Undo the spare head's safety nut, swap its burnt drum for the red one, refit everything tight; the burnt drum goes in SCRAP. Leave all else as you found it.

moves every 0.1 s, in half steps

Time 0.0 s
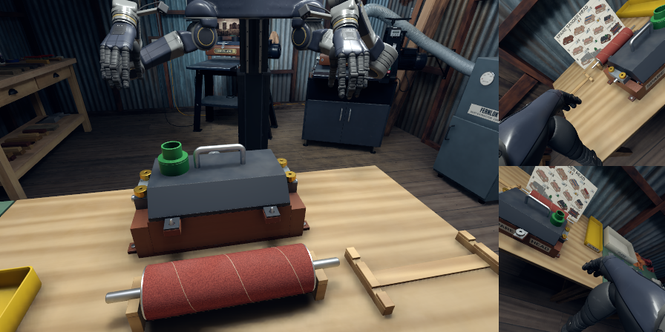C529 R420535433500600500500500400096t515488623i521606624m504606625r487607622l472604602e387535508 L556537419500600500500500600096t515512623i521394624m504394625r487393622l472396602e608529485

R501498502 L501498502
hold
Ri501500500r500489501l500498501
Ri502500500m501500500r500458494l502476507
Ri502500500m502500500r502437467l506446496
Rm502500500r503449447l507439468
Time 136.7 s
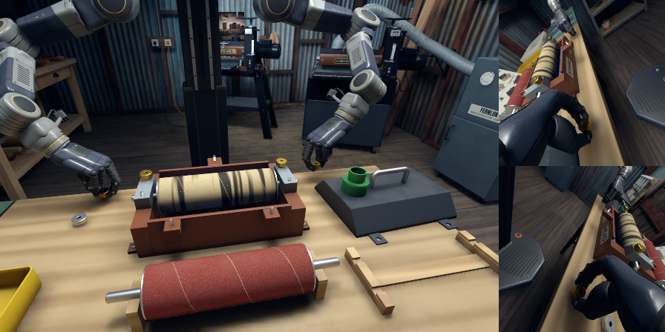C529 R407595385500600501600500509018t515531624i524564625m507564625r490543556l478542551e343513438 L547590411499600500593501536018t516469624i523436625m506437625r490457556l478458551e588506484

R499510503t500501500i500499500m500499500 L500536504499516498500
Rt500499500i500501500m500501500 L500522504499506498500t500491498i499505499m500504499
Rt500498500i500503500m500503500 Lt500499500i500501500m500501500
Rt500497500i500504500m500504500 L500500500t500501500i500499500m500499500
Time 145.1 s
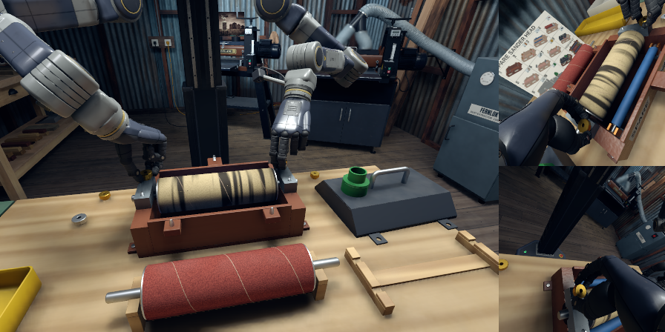C529 R445571368501600501532499595018t516531624i524564625m506564625r490543556l478542551e380499383 L518571383500600500523500597019t514470624i523437625m506436625r490457556l478458551e575535467

R503500503499392503500e590484462 L500500500502390499500
R503500503499390503500e587480469 L500500500502388499500
R502500504498398501500 L501502502501396497500t502483495r500499500e408556432
R502500504498410501500t499514496m500495498e551478486 L500502504501410497500t502484495i499506498
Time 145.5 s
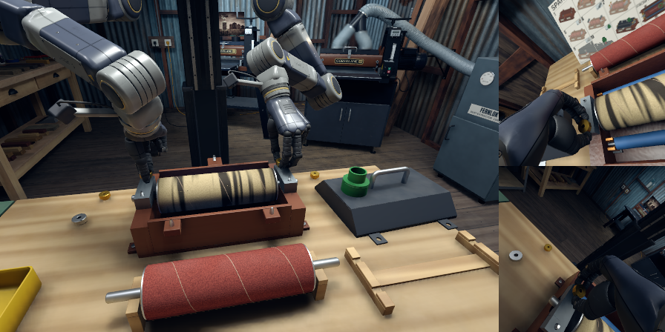C529 R445571368500600501455500589018t516531624i524564625m506564625r490543556l478542551e397495376 L518571382499600500446500584019t514471624i523438625m506437625r490457556l478458551e556550456

R502500504498464501500t499506498i499497499m500498499 L500502504501464497500t501493498i500503499m500503499
R501500502498532501500t500499500i500501500m500501500 L500502504502534499500t500501500i500499500m500499500r500501500e525490526
R499500503498580501500t500498500i500502500m500502500 L502500504502582499500t500502500i500498500m500498500
R499500503498600501500t501497500i500503500m500503500e438520519 L502502504502602499500t499503500i500497500m500497500e587446566
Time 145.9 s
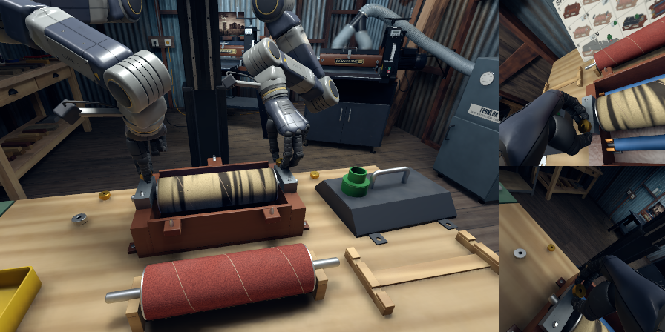C529 R445571368500600500465500594021t515529624i524566625m506565625r490543556l478542551e395496377 L518571382500600500456500590022t515473624i523436625m505436625r490458556l478458551e558550458

R498500501500608500500t501498500 L500502504500608500500t499503500i500497500m500497500
R496500500500610500500m500501500e415516536 L500500504500610500500
R494500501498604501500t500499500 L500500504500604500500t500501500
R496498502498596501500r500499502l500499501e418508548 L501498502501596502500
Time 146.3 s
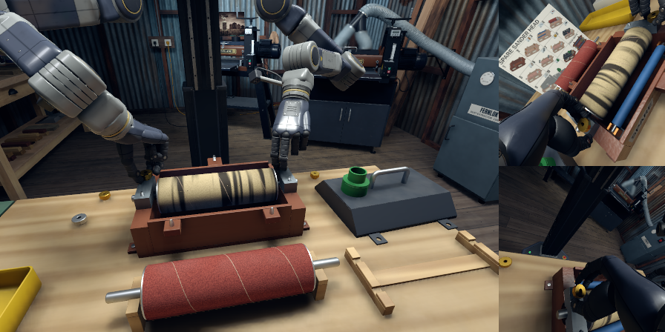C529 R445571368499600500544500590025t516527624i524568625m506567625r490543556l478542551e377500384 L519571383501600501535499594027t514475624i524433625m505433625r490458556l478458551e577532467

R499498503499590498500l500499504 L500498500501592502500
R497500503499590498500t499499500m500501500r500498506l500499503e430500554 L502498499500592500500m500499500e524448456
R497500503500590500500r500499504l501499505 L501498497499592503500
R497498503500592500500l501499504e444480551 L497498499499592503500
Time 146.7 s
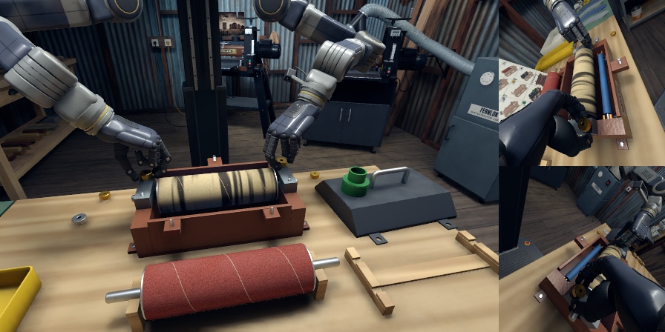C529 R445571369500600501591500541027t515526624i524568625m506568625r490541561l478540555e361500396 L519571383501600501587499550028t514475624i524432625m505433625r490458556l478458551e584520458

R498498501498594501500r500500502l501499504 L498498501500594500500
R498500501498580501500m500501501r500500502l500500502e472452526 L498498501500580500500
R503500501499556498500r500500502e496440500 L499498498499558503500m500499500r500500501l500501501
R503500501499542498500r500500502 L498500501500544500500r500501502l500501502
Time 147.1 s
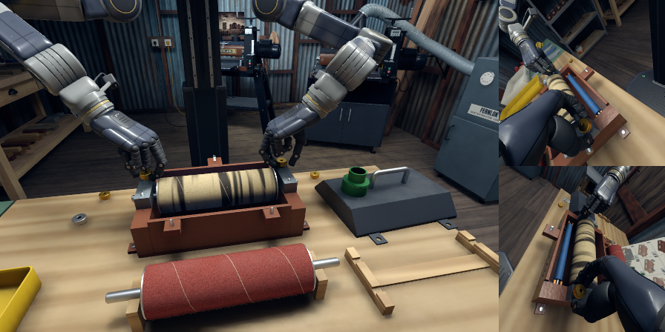C529 R444571369500600500599500484027t515526624i524568625m506567625r490541563l478539559e355489402 L519571382500600500600500494028t514475624i524433625m505432625r490458556l478459551e581517444

R501500502500538500500r500500502e517436484 L501500502500538500500t501500500m501499500r500501504l500501503
R499500503500538500500e522440481 L501500502500538500500i500499500r500501503
R500500504500538500500e510480493 L501500502500538500500r500501506l501502503
R503500507502542499500e480550518 L499498503499542498500l501502503e483486457
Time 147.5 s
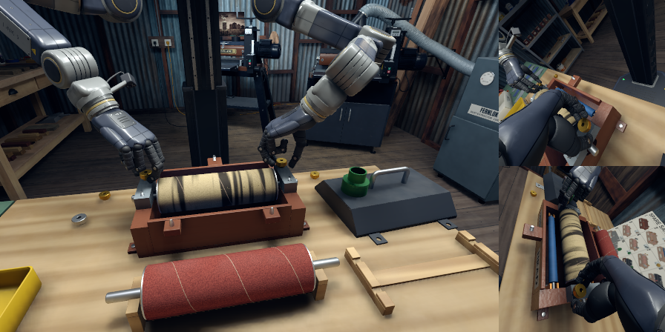C529 R444571369500600500590500457027t515526624i524568625m506568625r490541565l478540559e358478400 L519571382500600500594500465029t515475624i524432625m506431625r490459561l478460555e579516436

R502500504502548499500e465602535 L498498501499546498500r500500504l501501503e488488474
R497500499500552500500 L496498502500550500500r500500502e476482452
R497498499498552501500l501499501 L498500501502550499500r500500502l500500502
R502500499498566501500 L500500500500566500500
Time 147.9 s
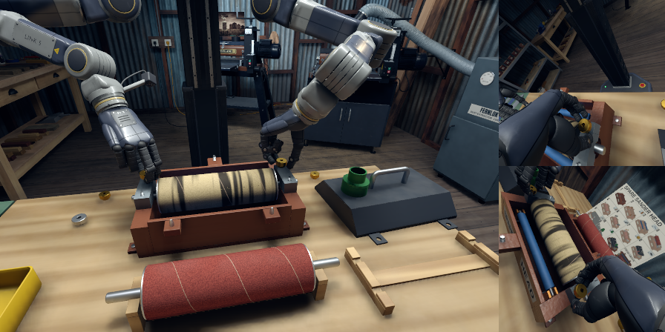C529 R444571369500600501568500427027t515526624i524568625m506569625r490541565l478539559e352500407 L519571382500600500574500433029t515475624i524432625m506431625r490460565l479461558e574512426

R503500501498590501500m500499500r500500501e542620496 L501502502500590500500t500499500i500499500l500500502e452472432
R503498501499606503500t500504500i500495500m500495500 L498500501499604498500t500495500i500503500m500505500e447454425
R502498499500610500500 L498498501499606498500e444442429
R501500502500602500500i500495500m500495500 L498498501500600500500t500495500m500505500e450436443
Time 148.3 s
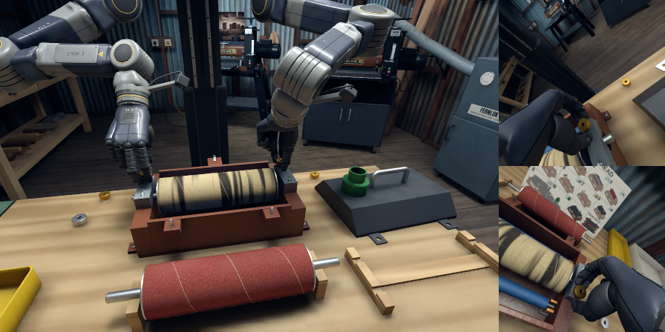C529 R445571368501600500500500400022t515528624i524564625m506565626r490541566l479539560e366525404 L519571382501600500510500400023t515472624i524433625m506435625r490460566l479461560e563503411

R502500505499590503500t500499500i500495500m500501500 L499498503500590500500t500496500i500499500m500499500e460452461
R502500505500542504500t501501500i499499500m500499500 L501500502500540500500t500499500m500499500
R502502504501472502500t501508498i499497499m500496498r500500499l500501499 L503500503500472500500t500495498i500503499m500504498r500500499l500499499
R500502504501422502500t501514497i498493498m500492497r500500497l501500497e417442520 L502500504500422500500t501489496i499507498m500508497r500500497l501500497e532518527
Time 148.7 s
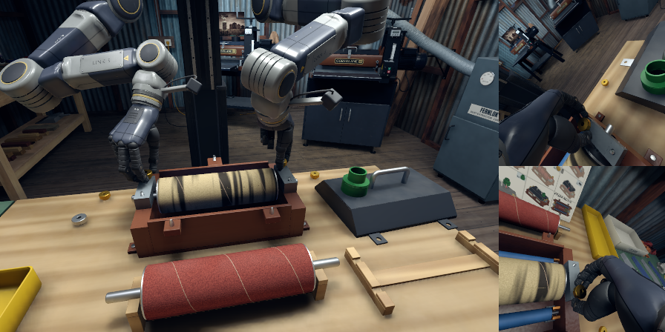C529 R445571368501600500472500404020t515528624i524563626m506564626r490541566l479539560e375531401 L519571382500600500482500402021t515470624i524433625m506434625r490460566l479461560e560498408

R498500505501400502500t501517495i499492497m500491496l501500497 L500500504500400500500t502485495i499509498m500511496l501500497
R499500503500392500500t501514496m500493497r500500497l501500497e402398535 L501498502500392500500i499506499r500500497l501499497e555522554
R500500504502388499500t500514495i498491497m500492497r500500497l501500497 L501498502498390501500t502490497i499503499m499506498r500500497l501500497
R497500503502404499500t500515495 L501498502499406503500i499503499r500500497l500500498
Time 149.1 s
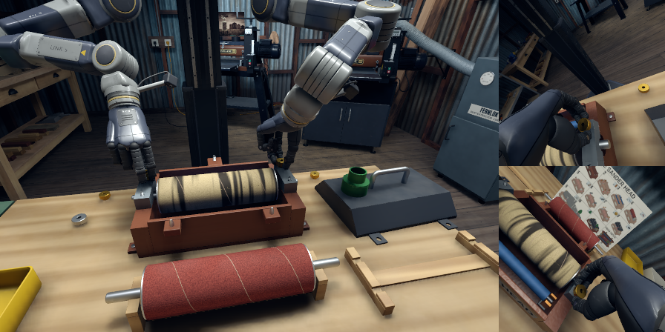C529 R445571369499600500549501413018t516531624i524563625m506564625r490540562l479539556e355510407 L519571382501600500558499418019t515469624i524435625m506436625r490460562l479460556e571503419

R499500503501428497500r500500497l500500498e482396489 L502498504501430502500r500500497l500500498
R499500503499444498500t500514496l500500498 L501498502500444500500m500506498r500500497l500500498
R499500503501448497500 L499498503500448500500l500499498
R499500503502450499500r500501497l500501498 L499498503498452501500r500499498l500499498
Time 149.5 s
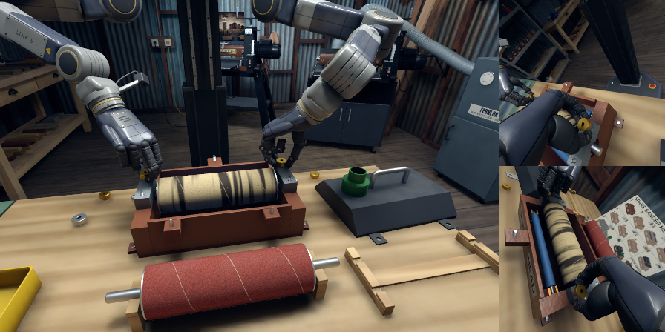C529 R445571369500600501584500445018t515531624i523563625m506564625r490540559l479539553e354488403 L519571382500600501589500454019t516469624i523435625m506436625r491460559l479460553e579508431

R498498501500456500500e529436472 L499498503498456501500e520504539
R499498498498460501500 L499498503500458500500
R499500498500460500500 L499498503500460500500t500490497r499499499l500499499
R498500501499458498500i499492497r500501499l500501499 L499498503500462500500
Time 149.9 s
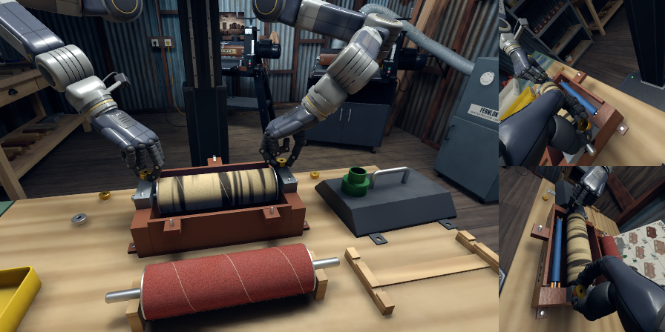C529 R445571369499600501597501474018t516530624i523563625m506563625r490541557l479540552e356484401 L519571382500600500599500485019t515469624i523435625m506436625r490459557l479459552e583509440

R498500501499454498500e497556503 L499498503500458500500e516496536
R499500498500434500500 L499498503499436498500t500490498r500499499
R500500500498412501500t499514496i499492498r499502499l500501500e535554467 L499498503499414498500
R500498500500410500500 L501500502500410500500
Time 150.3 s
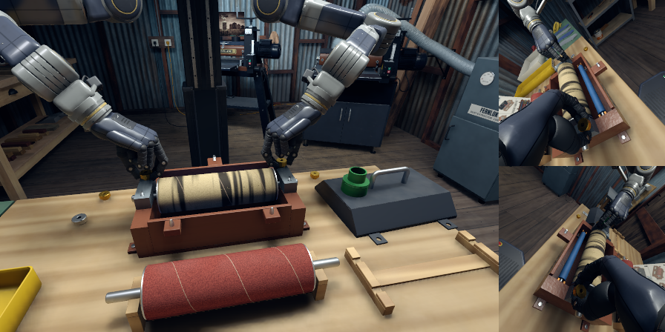C529 R444571369500600500597500523018t516530624i524563625m506563625r490542556l478541551e358496399 L519571382501600500594499533019t514469624i523435625m506436625r490458556l478459551e587507451

R500500500500416500500e556518449 L501500502500416500500e510492542
R502500499500420500500t498513496i499493498m500493498 L499500503500420500500t501490497r500499499e498536545
R502500499498420501500t498515495m500493497 L497500503499422503500e479586551
R502500499498420501500 L499500503498420501500t502488496i500504499e465600540
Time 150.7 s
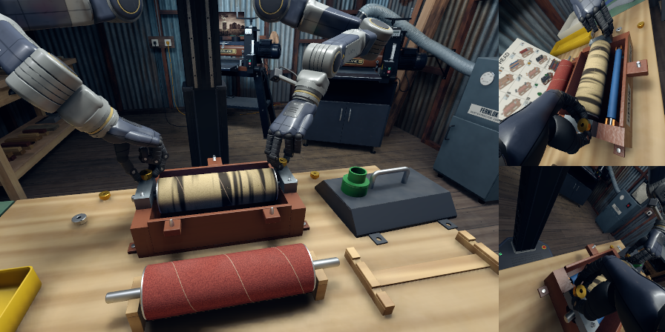C529 R445571368500600500566499575018t516530624i525562625m506563625r490543556l478542551e371499388 L519571383500600501559500581019t514469624i523436624m506436625r490457556l478459551e586515461

R503500501498414501500 L499500503500414500500t503485495i500505499m500508497
R503500501498404501500e585492455 L498500501502402499500i499506499m500509497
R503500501500396500500 L500498500502392499500
R503500501500390500500e590484466 L500498500499390498500
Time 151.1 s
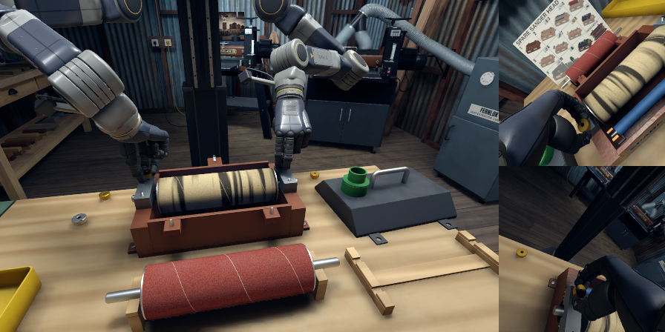C529 R445571368500600501500499600018t516530624i525562625m507563625r490543556l478542551e387498379 L519571383499600501491499600018t514469624i523436625m506436625r490457556l478459551e574536461

R503500501498394501500 L500500500499394498500
R503500503498404501500e562476483 L498500501502402499500e410558427
R503500503498426501500 L499500503502424499500
R503500503498464501500 L499500503501464497500
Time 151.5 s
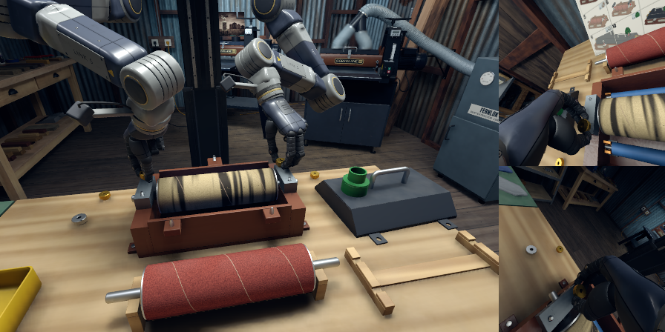C529 R445571368500600501436499577018t516531624i525563625m507564625r490543556l478542551e400493375 L518571382499600499428500570018t514470624i523437625m506437625r490457556l478459551e556549448

Rt499508498i499495499m500495499 Lt502490497i500502499m500504498
R502500504498502501500t500501500i500499500m500499500 L500500504502504499500t501498500i500501500m500501500
R502500504498504501500t500499500i500501500m500501500 Lt500501500i500499500m500499500
Rt500498500i500502500m500502500 L501500502t500503500i500498500m500498500
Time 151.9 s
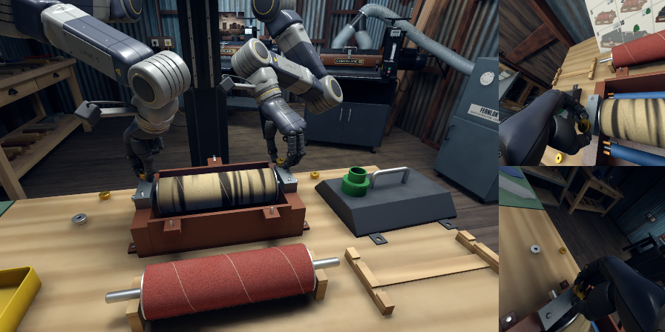C529 R445571368499600501434499575020t516529624i525564626m507565625r490543556l478542551e401493375 L518571382499600499427500568021t514471624i523436625m506436626r490457556l478459551e555549448

R501500502499502498500t500497500i500503500m500503500 L499500503502502499500t500503500i500497500m500497500
hold
Rt500499500 Li500499500m500498500r500501502l500501501
Lt501501500i500499500r500502504l500501503
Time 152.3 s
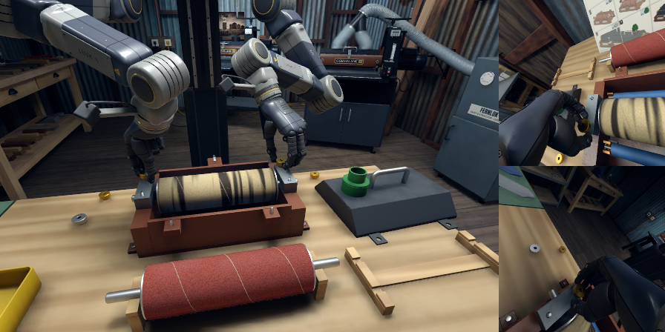C529 R445571368500600500435500576025t516527624i525567626m507568626r490543556l478542551e401493375 L518571383499600500428500569026t514474624i523433625m506433626r490457556l478459551e555549447

R499500503498502501500i499502500r500499502l500499501 L501500502500502500500m500499500
R498500501498528501500t499499500r501496504l501498505 L501500502500528500500r500501506l501501505
R498498501500562500500r500499505l500499503e472512506 L501498502500562500500e556474543
R498498501500586500500r500499503l501498503 L501498502500586500500r500500504l500500503
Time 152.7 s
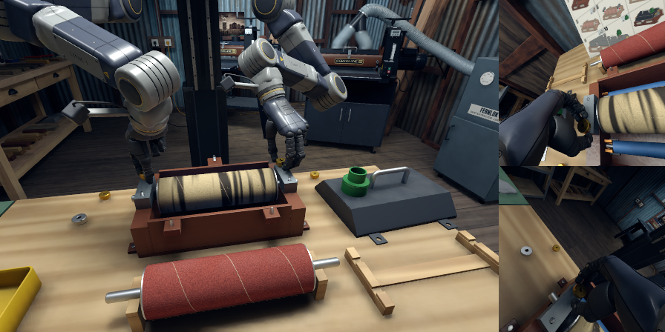C529 R445571368500600500454500589027t515526624i524568626m507568626r490541560l478540554e397495376 L519571382500600500445500584028t515474624i523432625m506432626r490459563l479460556e561546452

R499498503500600500500r500500502l501498503e437518520 L500500504500602500500l500500502e589430565
R496500502500606500500r500500502 L500500504500608500500i500499500r500500502l500500502
R496500502500606500500r500500502l500500502e417512535 L500498504498608501500
R496500502500598500500r500500502l500500502 L499498503499598503500
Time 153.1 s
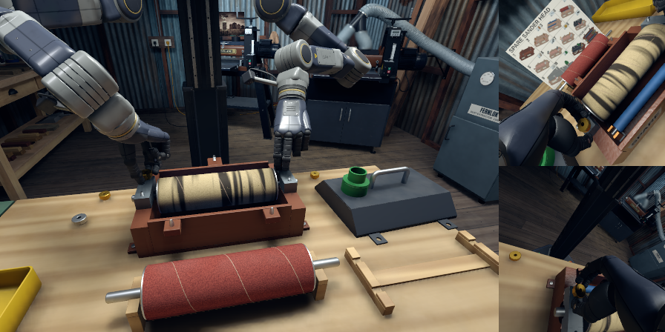C529 R445571368499600501530500595027t515526624i524569626m507568626r490541562l479538557e381498382 L519571383501600501521499598028t515474624i524432625m506432625r490459565l478460559e580528463

R496498502500588500500r500500502e426510544 L501498502499586503500r500501501
R499498503500580500500r500500502 L500498500499582503500m500499500
R497500503500578500500r500500502l500501501e439496545 L502498499498578501500
R497500503498576501500 L501498497498576501500e500482461
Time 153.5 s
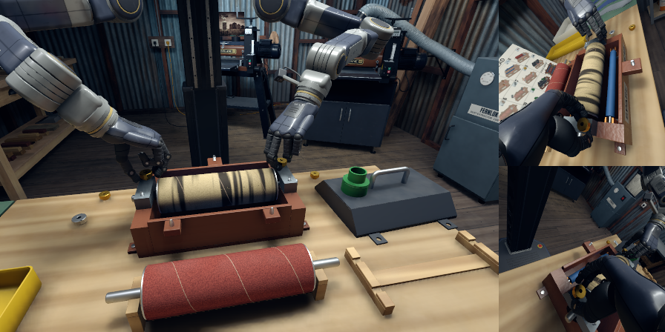C529 R445571368499600501581500558027t515526624i524569626m507568626r490541565l478538559e366499392 L519571383500600500575500567028t515474624i523432625m506432625r490460566l478460559e588510459

R497498503498578501500 L500498500500580500500
R499498503499586498500l501500500e451474546 L496498502501588502500
R500498500499588498500m499501500 L496500502499590503500
R499500498500566500500 L497498499498568501500
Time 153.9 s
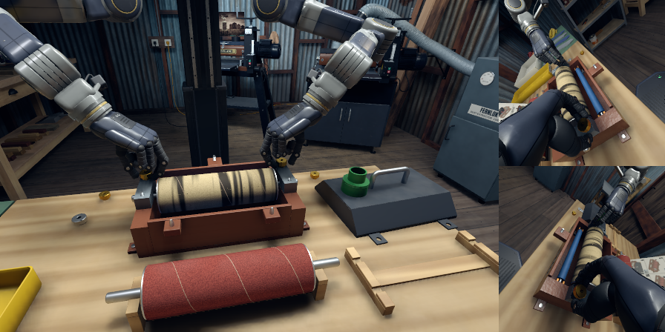C529 R444571369499600501600501499027t515526624i524569626m507568625r490541566l479539559e356492401 L519571382500600500600500509028t515474624i523431625m506433625r490460566l478460559e585512447

R501500502500542500500e501450497 L498498501500542500500
R501500502498532501500e515438484 L501500502500532500500
R501500502498530501500 L501500502500530500500
R501500502500530500500 L501500502500528500500
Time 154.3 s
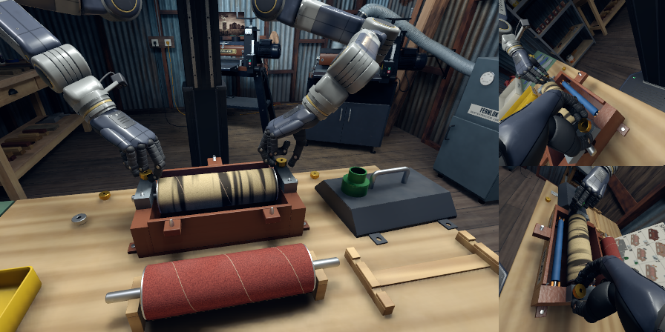C529 R444571369499600500596501471027t515526624i524569626m506568625r490541566l479539559e358480399 L519571382499600500598501480028t515474624i523431625m506432625r490460566l478460559e582511439

R501500502500530500500e532446479 L499500503499528498500
R500500504500530500500 L498498501499530498500
R501500508502534499500 L500498500500536500500e485488463
R500500504502544499500m501500500 L499498503500544500500
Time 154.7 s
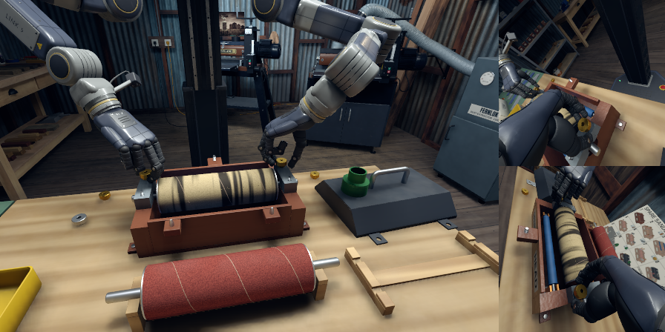C529 R445571369500600501586501450027t515526624i524568626m506568625r490541566l479539559e359476398 L519571382499600500590501457028t515474624i523431625m506432625r490460566l478460559e579510433

R498500501500550500500 L497500503500548500500
R499500498498552501500 L498500501500548500500
R500500500499562503500e503602512 L500500500499560498500e465482448
R502500499501584502500i499501500 L500500500497584499500
